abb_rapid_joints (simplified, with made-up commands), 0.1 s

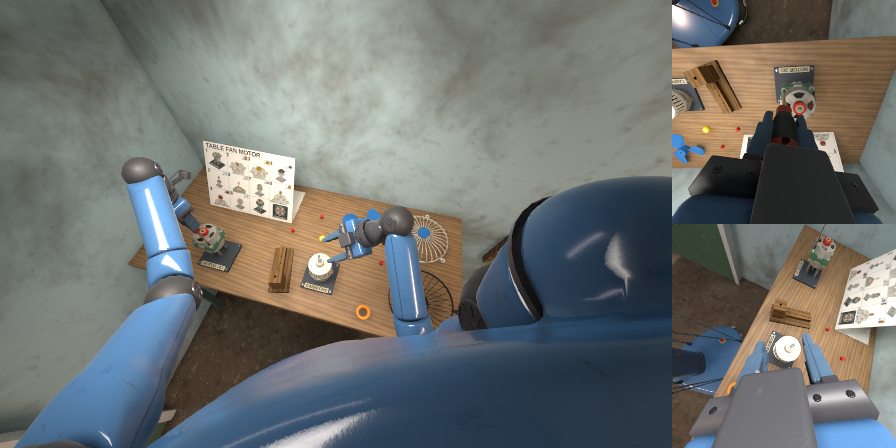R joints 10 -11 135 44 -105 -82, 391 -120 1126, 29 63 -72, 95 -9 30, 50. L joints 5 40 71 0 -110 126, 648 265 1102, 0 0 -100, 75 66 0, 31. Torso joints 840. Base. Camera 93 -25 1752, 50 -19 -84, -35 -94 0
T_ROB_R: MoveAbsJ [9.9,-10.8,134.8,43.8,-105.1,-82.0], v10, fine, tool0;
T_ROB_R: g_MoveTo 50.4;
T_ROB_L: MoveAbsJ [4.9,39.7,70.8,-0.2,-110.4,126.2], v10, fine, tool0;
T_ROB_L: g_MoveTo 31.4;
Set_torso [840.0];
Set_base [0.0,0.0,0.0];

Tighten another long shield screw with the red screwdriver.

T_ROB_R: MoveAbsJ [9.8,-10.7,134.7,43.7,-105.1,-81.8], v10, fine, tool0;
T_ROB_L: MoveAbsJ [5.1,39.7,70.0,0.3,-109.9,98.2], v40, fine, tool0;
T_ROB_L: g_MoveTo 0.0;
Set_base [-0.1,0.0,0.0];
